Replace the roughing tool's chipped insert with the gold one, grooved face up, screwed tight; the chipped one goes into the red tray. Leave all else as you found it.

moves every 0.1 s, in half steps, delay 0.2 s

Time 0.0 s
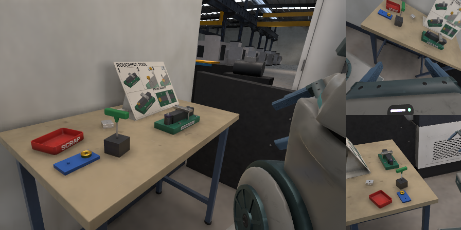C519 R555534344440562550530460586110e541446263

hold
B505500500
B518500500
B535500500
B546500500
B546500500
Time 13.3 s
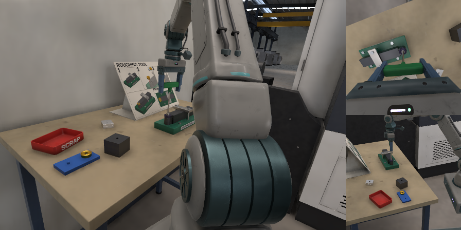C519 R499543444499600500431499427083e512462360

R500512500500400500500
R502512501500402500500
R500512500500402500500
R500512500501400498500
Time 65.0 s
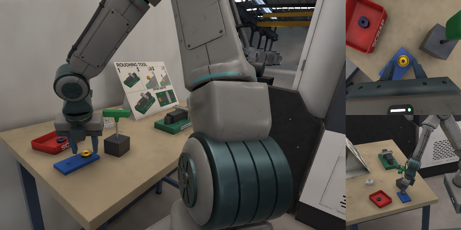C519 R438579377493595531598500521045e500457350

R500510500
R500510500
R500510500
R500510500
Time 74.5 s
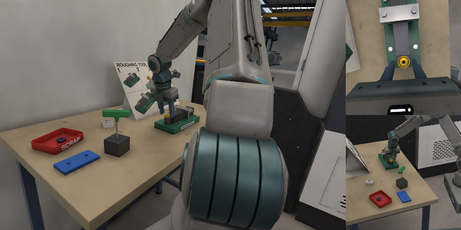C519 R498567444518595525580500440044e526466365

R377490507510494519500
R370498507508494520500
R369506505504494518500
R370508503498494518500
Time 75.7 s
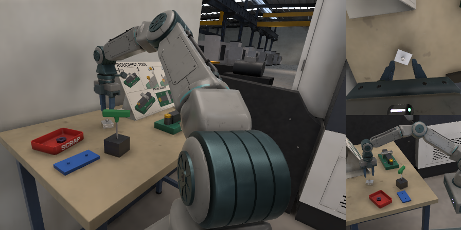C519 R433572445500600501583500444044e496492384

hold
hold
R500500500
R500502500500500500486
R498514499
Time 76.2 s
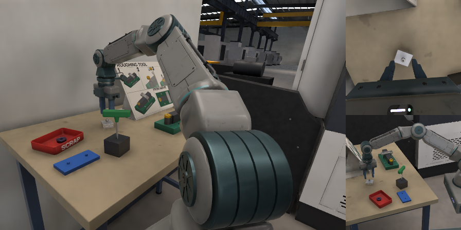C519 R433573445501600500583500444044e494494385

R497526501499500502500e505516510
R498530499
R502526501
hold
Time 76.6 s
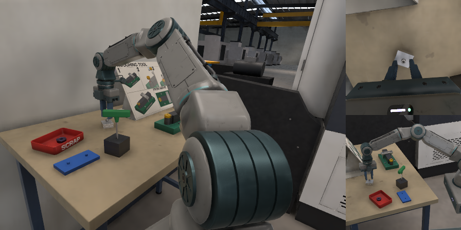C519 R433577445500600500583500444030e495496385

R500506500
hold
hold
R498500499500500500470
hold
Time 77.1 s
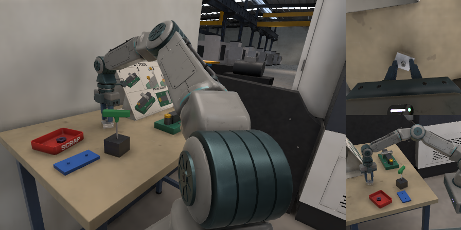C519 R433580445500600500583500444030e495498386

hold
hold
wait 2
R500482500
R503464499
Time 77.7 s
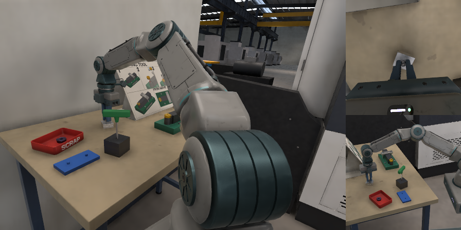C519 R433580445500600500583500444012e495498386

R511448500504498501500
R525446502509496503500
R555448507518490509500
R585454507526486511500
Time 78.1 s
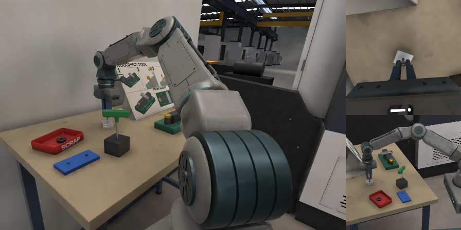C519 R433574444500600501583501445012e496494385

R609462504526482509500
R618468503522482504500
R620476502513482498500
R623478501505480493500e580470467
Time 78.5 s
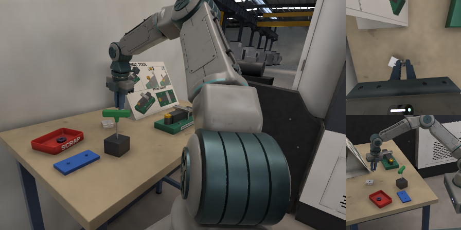C519 R449564446492598517588515454012e513478377

R623482499495480490500e576488478
R624486497486480486500
R619492493477482488500
R607498491470484489500
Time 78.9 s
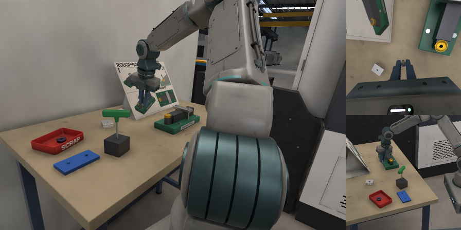C519 R475559446493598520594514468012e530470369

R577512493475488491500
R542522496485492495500
R515518499
hold
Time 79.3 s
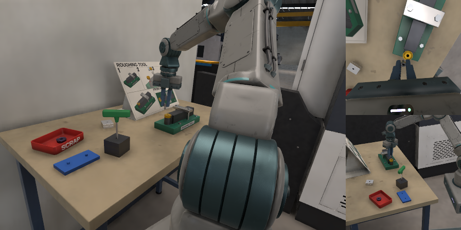C519 R496559444498600502597502478012e540474370

hold
hold
hold
hold
R502504501
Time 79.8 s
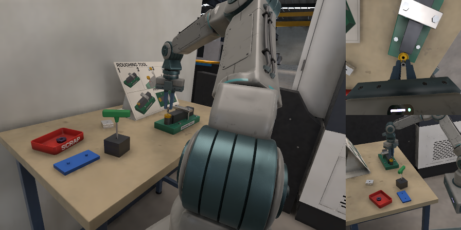C519 R498561444500600500598500479012e541475371

R501508503
R501510504
R501510504
R501510503
R500510500
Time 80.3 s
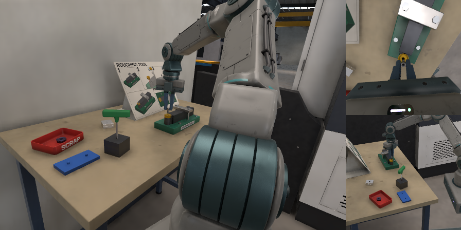C519 R499563444500600500598500479012e541476372

R500510500
R500510500
R500510500
R500510500
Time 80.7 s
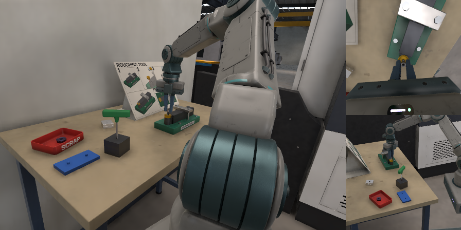C519 R499565445500600500598500479012e541477373

R500510500
R500510500
R500510500
R500512500
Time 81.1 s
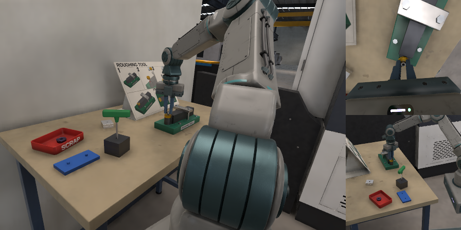C519 R499567445500600500598500479012e541478373

R500500500
hold
hold
hold
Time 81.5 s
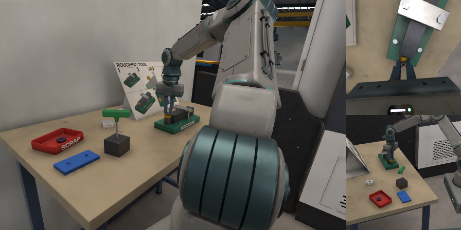C519 R499567445500600500598500479012e541478373

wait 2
R500500500500512500500
R501502498500532500500
R501504498500556500500
R501504498498578499500
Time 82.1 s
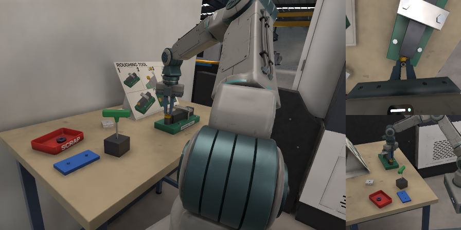C519 R499567445500600500597500476012e540477373

R499506497498592499500
R499506497498596499500
R499504497499596502500
R498504499499596502500
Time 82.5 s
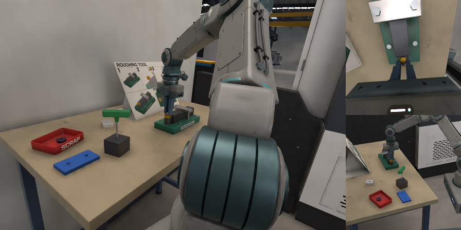C519 R499567445500600500573500431012e536474372

R498504499497596501500
R498504499498596499500
R498504499500598500500
R498504499500598500500
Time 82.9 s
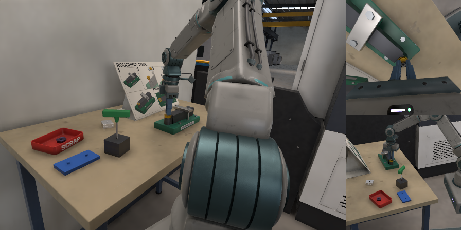C519 R499567445500600500512500401012e530472371

R497504501499596502500
R497504501499596502500
R497502501499596502500
R497502501500596500500
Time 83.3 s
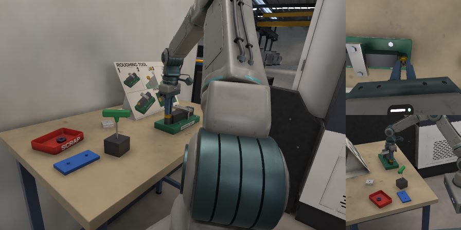C519 R499567444500600500445500417012e523469369

R499502502500596500500
R499504502499596502500
R499502502499596502500
R499502502499596502500
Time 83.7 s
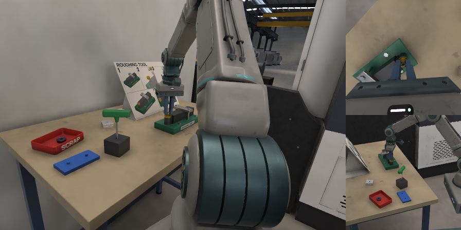C519 R499567444500600500404500471012e517468368

R499502502500598500500
R499502502500596500500
R499500502500596500500
R499500502500596500500
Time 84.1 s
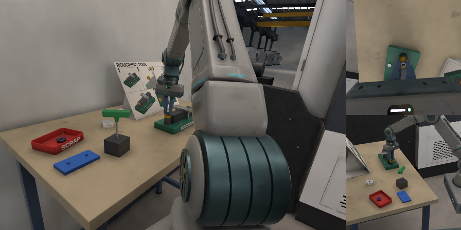C519 R499567444500600500408500540012e511468367

R501500503499596502500
R501500503499596502500
R502500501500596500500
R502500501500596500500
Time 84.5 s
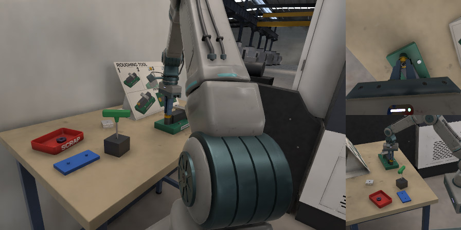C519 R498567444500600500455500590012e506468367

R502498501500596500500
R502498501500596500500
R500498500498596499500
R500498500498596499500
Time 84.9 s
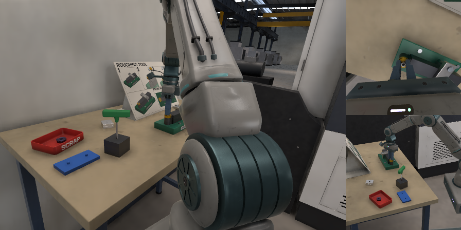C519 R498567445500600500524500597012e500469366

R501496498500594500500
R501496498500582500500
R501496498500566500500
R501496498500540500500
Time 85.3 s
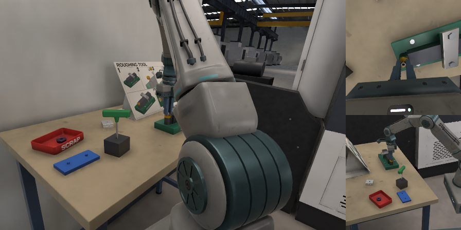C519 R499567445500600500580500559012e494470365

R501496498500518500500
hold
hold
R501494498
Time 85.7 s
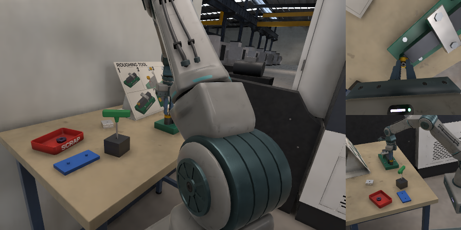C519 R499567445500600500595500530012e491471365

R501490498
hold
hold
R501498498
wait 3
R500500500
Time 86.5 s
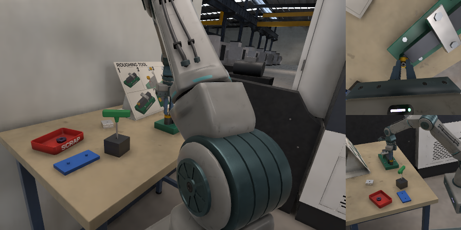C519 R499567445500600500595500530012e491471365

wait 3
R500494500500478500514
R500490500500454500509
R501492498500426500500
R500498500500406500500
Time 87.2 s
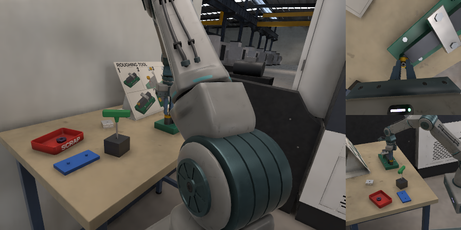C519 R499567445500600500593500535023e491471365

R500500500500396500500
R500500500501394498500
R500500500501394498500
R499500502500394500500
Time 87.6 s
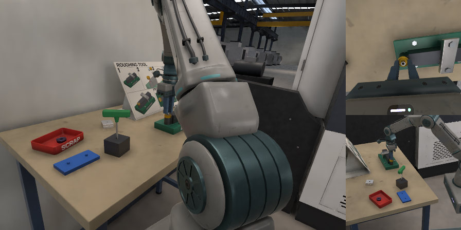C519 R499566445500600500555500584020e496469365

R499500502500396500500
R500500500500396500500
R501500498500394500500
R503500499500394500500
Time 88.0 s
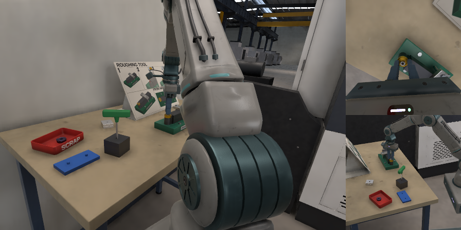C519 R499566445500600500481500598020e502468366

R500500500500394500500e535498504
R500500500501394498500
R500500500503394499500
R500500500500396500500
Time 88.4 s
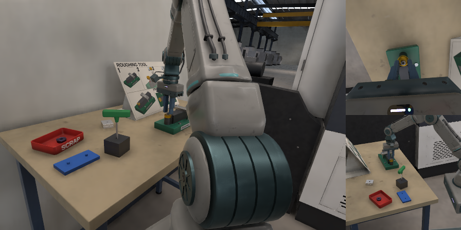C519 R499566445500600500418500558020e508468367

R500500500500396500500
R500502500500394500500
R500502500501394498500
R500500500501394498500
